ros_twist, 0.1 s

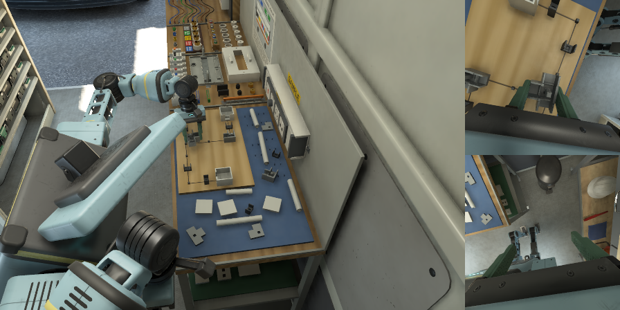R 330 -278 339, 0 0 -100, 0 -100 0, 110. L 402 437 85, 3 -28 -96, -99 -14 1, 47. Base. Camera 417 -559 1009, 10 69 -72, 99 -13 1

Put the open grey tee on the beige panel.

right_twist: {linear: {x: 0.000, y: 0.000, z: 0.000}, angular: {x: 0.00, y: 0.00, z: 0.00}}
right_gripper: {position: 0.110}
left_twist: {linear: {x: -0.074, y: 0.100, z: -0.100}, angular: {x: -0.09, y: 0.04, z: -0.36}}
left_gripper: {position: 0.037}
cmd_vel: {linear: {x: 0.000, y: 0.000}, angular: {z: 0.00}}
